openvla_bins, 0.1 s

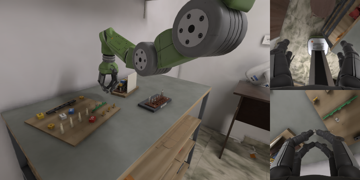R -143 -8 755, -11 88 45, -85 15 -50, 6, tips 19 -11 147, 18 11 148, -18 6 146, -18 -7 146. L -263 117 117, -5 93 37, 16 -36 92, 126, tips 18 74 147, 18 -74 147, -18 -74 147, -18 74 147. Base. Camera 357, 6 -93 -37

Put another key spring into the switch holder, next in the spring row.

150 127 130 128 133 131 0 128 128 128 128 128 128 128 128 128 128 128 128 128 128 128 128 128 128 255 128 128 128 128 128 128 128 128 128 128 128 128 128 128 128
